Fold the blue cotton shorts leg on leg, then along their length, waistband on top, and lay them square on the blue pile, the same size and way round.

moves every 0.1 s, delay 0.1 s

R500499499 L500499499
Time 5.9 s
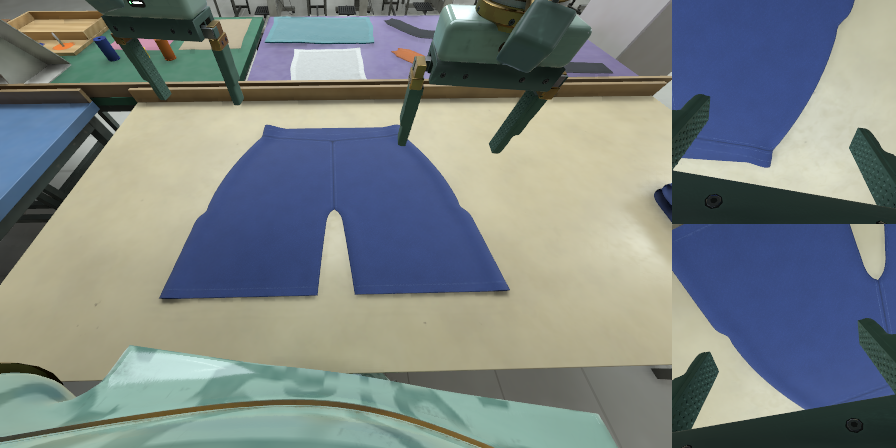C559 R539551310500600500401500512110e602498275 L448550337500600501401500512110e393514293 E507559

E490499
E467495
R500500500 E434490
E401486
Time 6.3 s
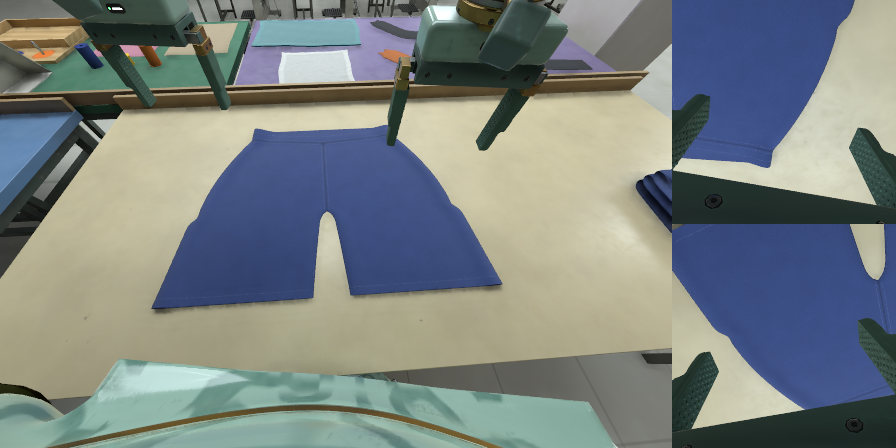C558 R533551313500600500400500504110e598499283 L440550332500600500400500504110e389514284 E502558

E379483
E371481
E379482
E403486
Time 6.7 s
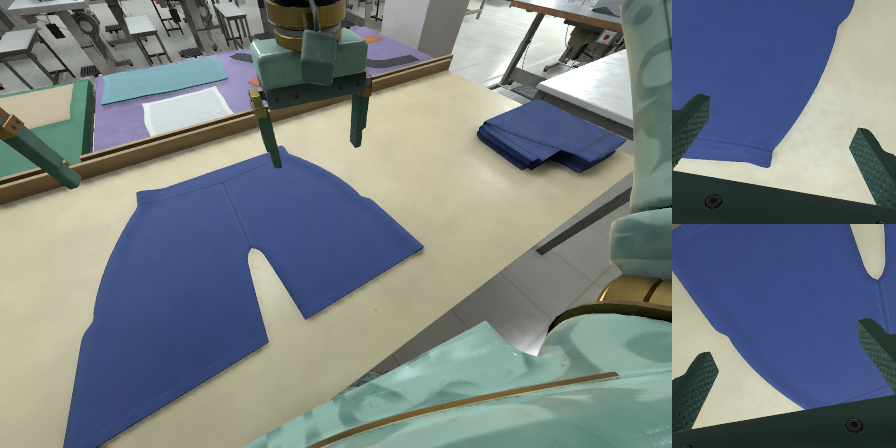C554 R489552317501600500411500455110e560500323 L398552288500600500411500455110e377516222 E473554

E438491
hold
hold
hold
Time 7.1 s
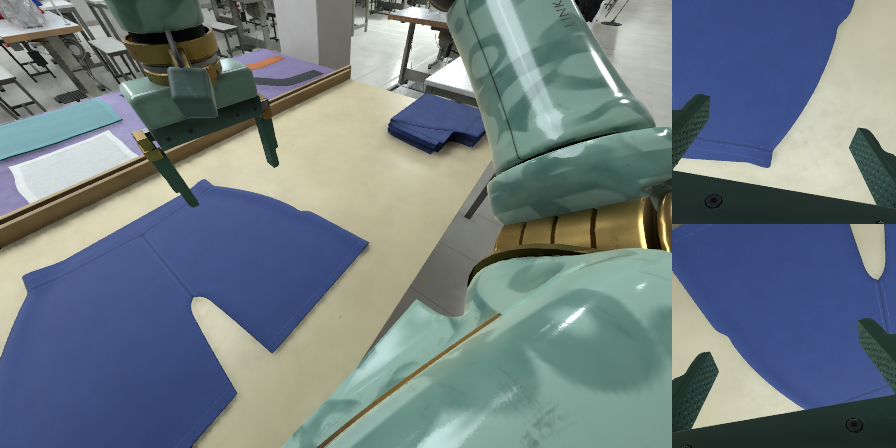C552 R466553310501600500426500432110e533501335 L386552258500600500426500432110e384516188 E458552

hold
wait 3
B501496500
B502486500
B504475500
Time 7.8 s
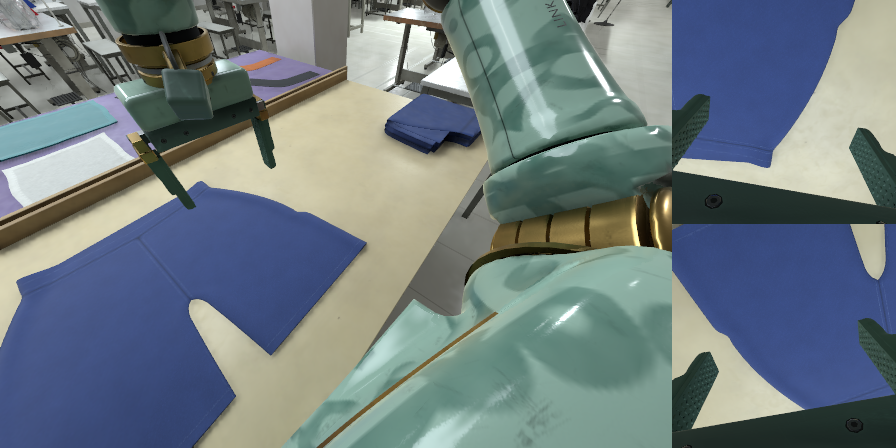C552 R465553310501600500427501432110e533501335 L386553257500600500427500432110e385517187 E457552

B505465500
B507455500
B508448500
B509443500
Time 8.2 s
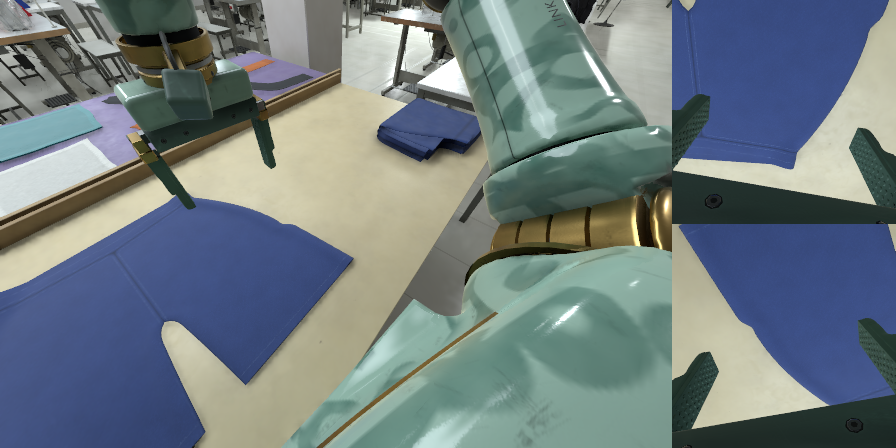C552 R465553310501600500427501432110e533501335 L386553257500600500427500432110e384517187 E457552

B510439499
B510436500
B509437500
B509439500
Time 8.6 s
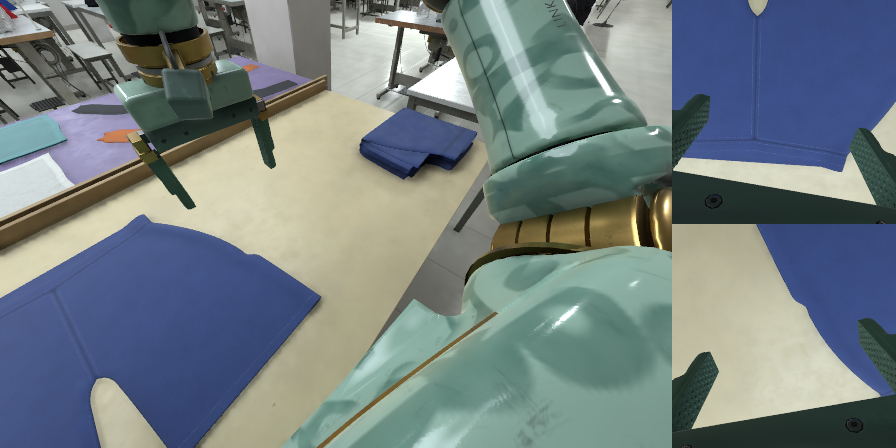C552 R465553310501600500427500432110e532501335 L386553257500600500427500432110e384517187 E457552

B509443499
B508449500
B507458500
B505468500
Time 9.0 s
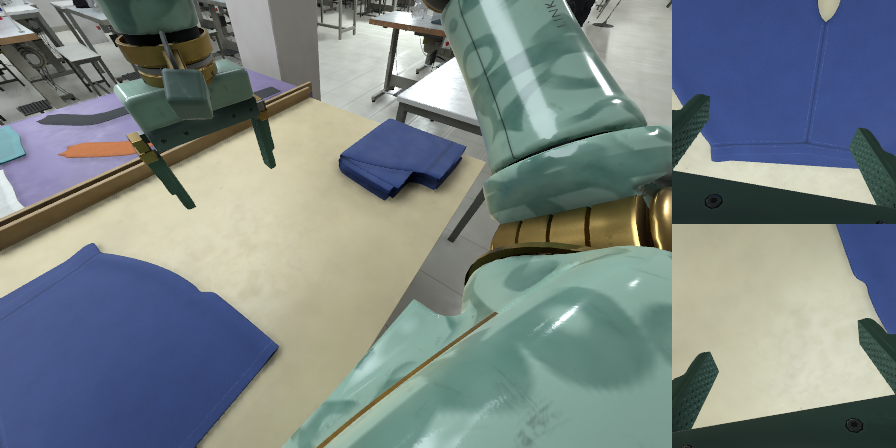C552 R465553309500600500427500432110e532501334 L386552257499600500427500432110e384516186 E457552

B503478500
B502488500
hold
hold
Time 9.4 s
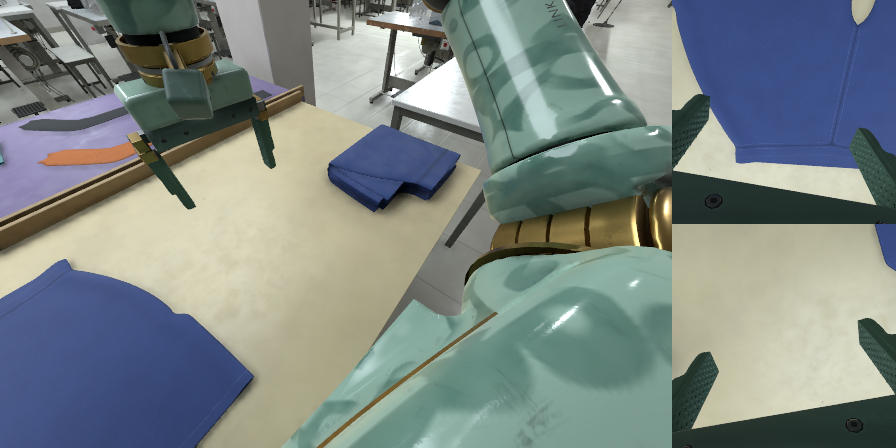C552 R465553310500600500427500432110e532501335 L386552257499600500427499432110e384516187 E457552

hold
hold
hold
L500500500
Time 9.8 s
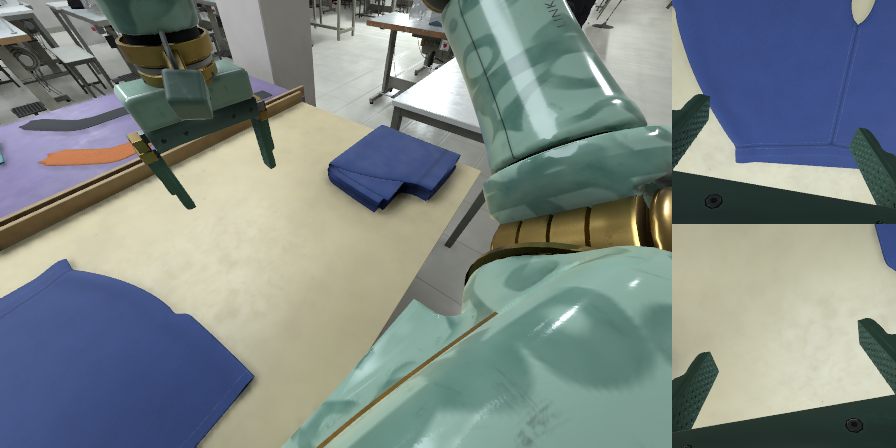C552 R465553310501600500427500432110e532501335 L386552257500600500427500432110e384517187 E457552

hold
hold
hold
B500500504
B500500513
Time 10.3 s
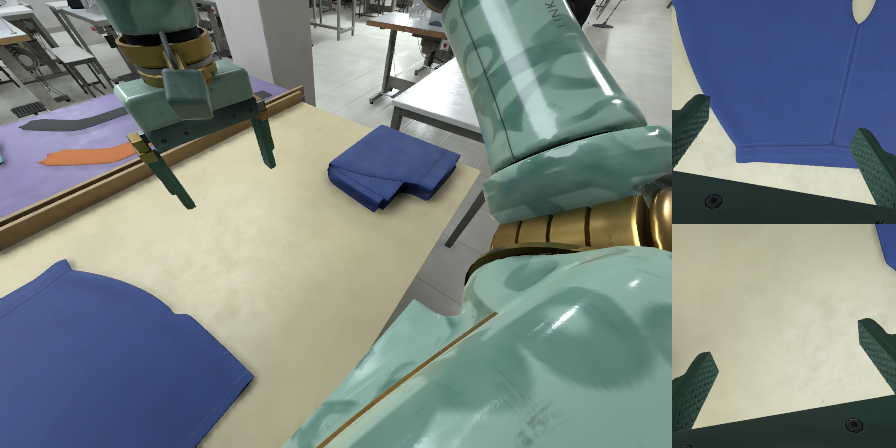C552 R465553310501600500427500432110e532501335 L386553257500600500427500432110e384517187 E457552

B500500526
B500501538
B500501549
B500500558
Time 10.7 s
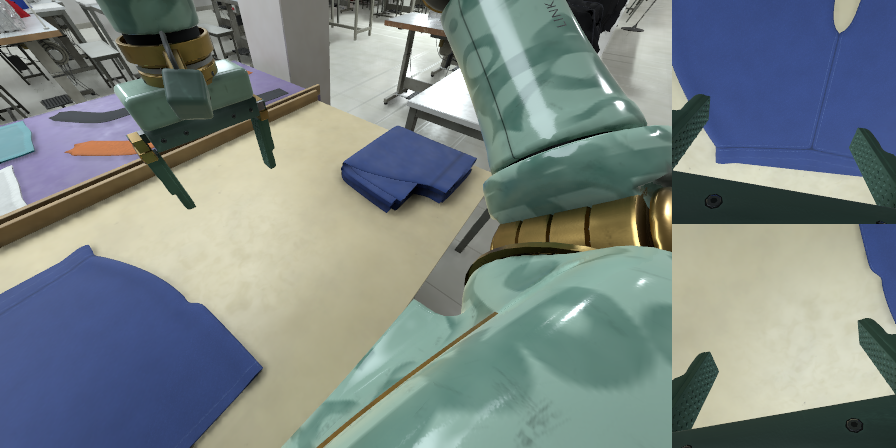C552 R465553310500600500427500432110e532501335 L386553257499600500427500432110e384517187 E457552

B500500565
B500501571
B500501573
B500501575
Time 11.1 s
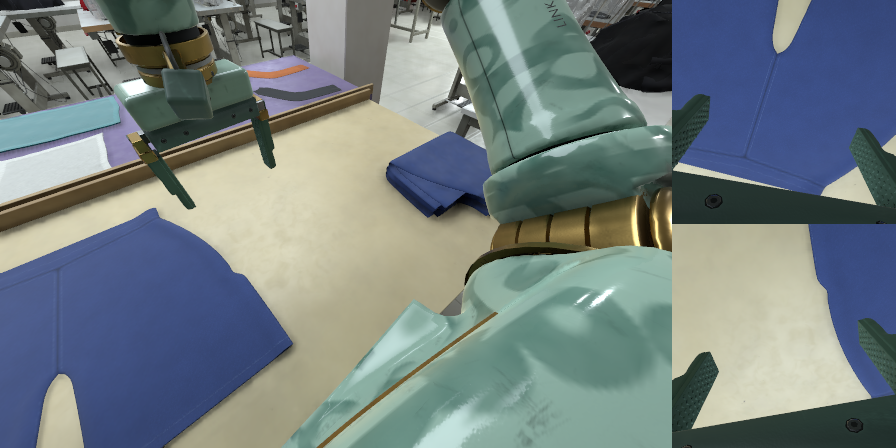C552 R465553310501600500427500432110e532501335 L386553257499600500427500432110e384517187 E457552

B500501573
B500501567
B500501561
B500500553
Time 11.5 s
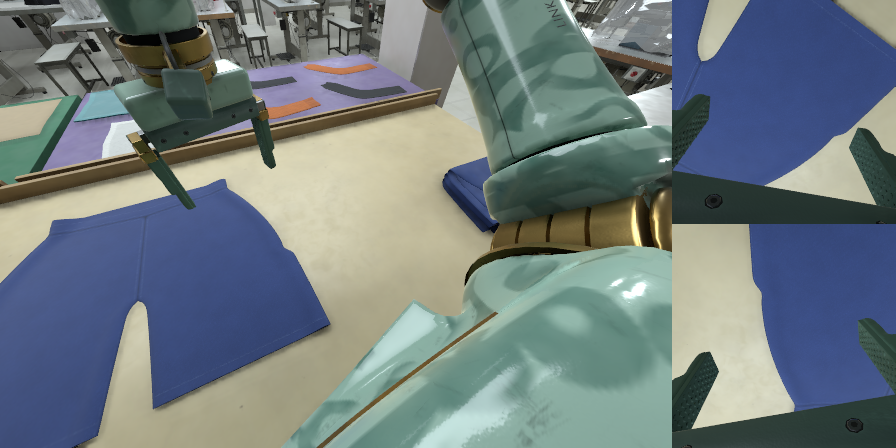C552 R465553310501600500427501432110e532501335 L386553257500600500427500432110e384517187 E457552

B500500544
B500500532
B500501519
hold
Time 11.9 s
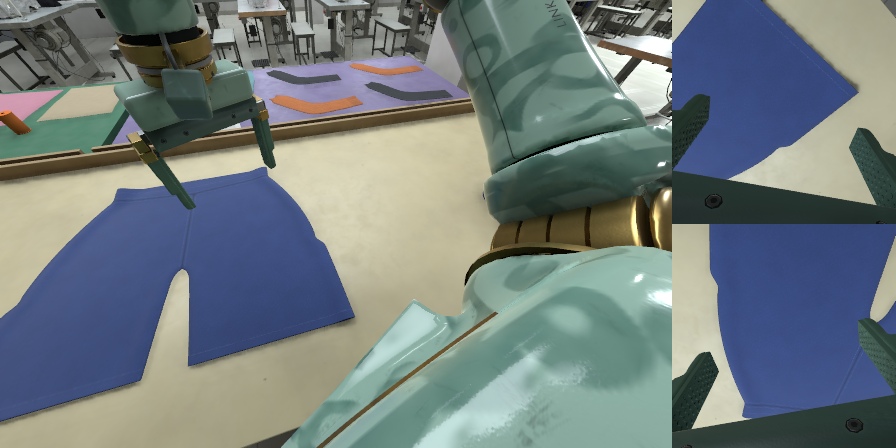C552 R465553310501600500427501432110e532501335 L386553257500600500427500432110e384517187 E457552

hold
hold
hold
hold
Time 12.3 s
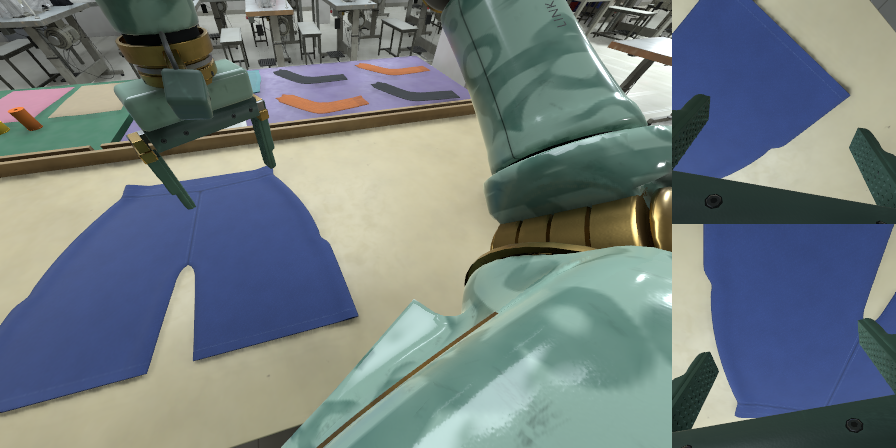C552 R465553310501600500427500432110e532501335 L386553257500600500427500432110e384517187 E457552

E503501
E521504
E551508
E584513
E606516
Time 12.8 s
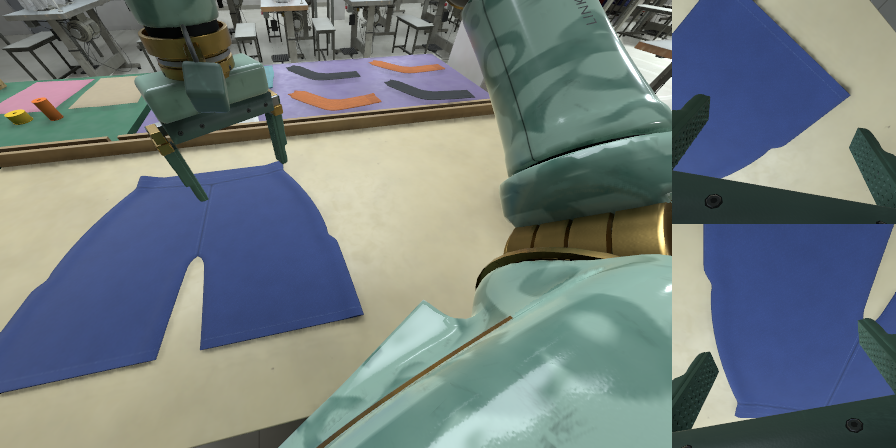C553 R472553312501600500421500438110e541501332 L389552266500600500421500438110e381516197 E462552

E611517
E595514
E562509
hold
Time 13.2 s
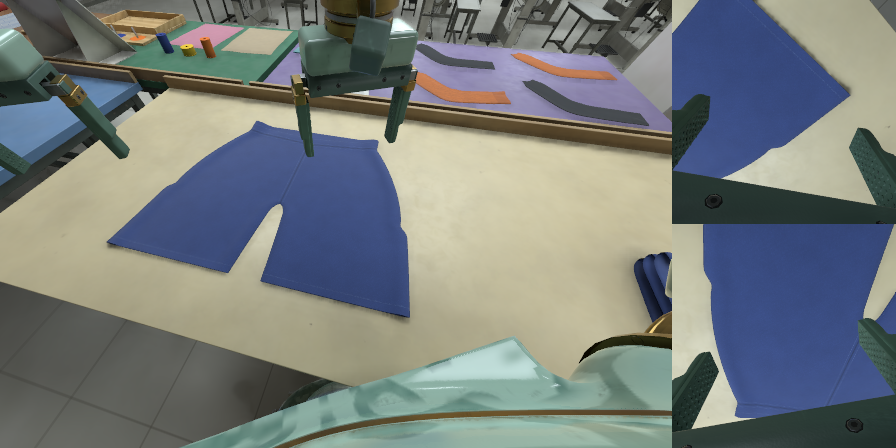C556 R511552318500600500402500479110e582499305 L416551313500600500402500479110e379515254 E488556

hold
hold
hold
hold
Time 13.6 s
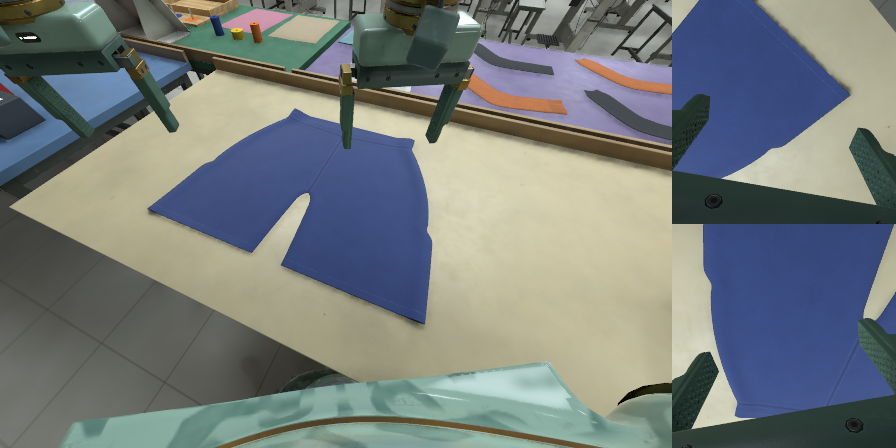C557 R521551316500600500401500490110e590499296 L426551322500600500401500490110e382515268 E494557

hold
R504501507501503500497 L510501495499503500497
R507502514502506500500 L520503490498506500494
R510504518502508500496 L526504488498508501500
R510505520503509500493 L529504486497509500496
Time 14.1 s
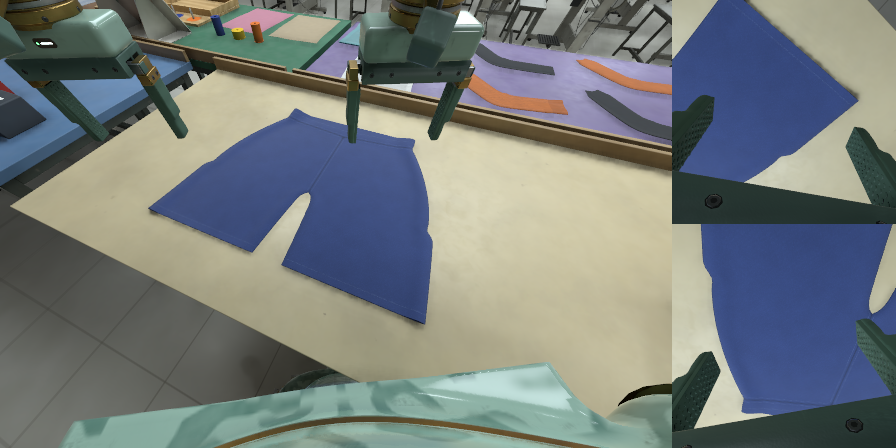C557 R523552320501600501400501496104e590499296 L431552319499600499400499496104e383514269 E494557

R511505522503510499500 L532505485496510500500
R512506523503510499496 L535507484496510500496
R512508525503510500500 L537509482497510500500
R513509526504511500495 L539509481497511500495
